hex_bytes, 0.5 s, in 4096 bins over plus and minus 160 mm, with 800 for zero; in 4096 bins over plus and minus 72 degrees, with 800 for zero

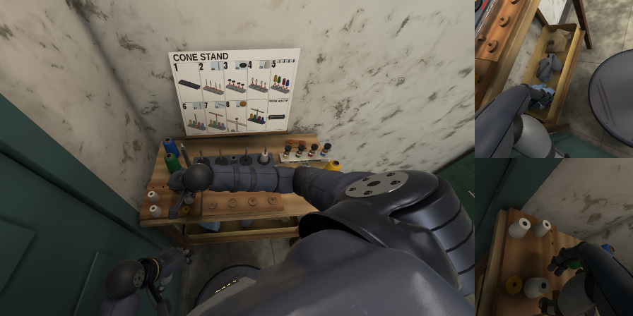R -186 585 297, 7 99 13, -90 1 44, 42, tips 15 18 125, 24 75 125, 7 75 126, -10 40 66, -22 39 59. L -199 683 56, -14 96 -24, -58 -28 -77, 96, tips 15 12 123, 21 -106 124, 4 -106 125, -13 -107 122, -28 -104 102. Base. Head -33 52. Camera 662, 0 79 61, 100 0 0

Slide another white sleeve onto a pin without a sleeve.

8487F4926800800800A5E80085F7F78007DE8008007C87F78018007F5800800800800800800800800800000800800800800800800800800800800800800800800800800800800800800
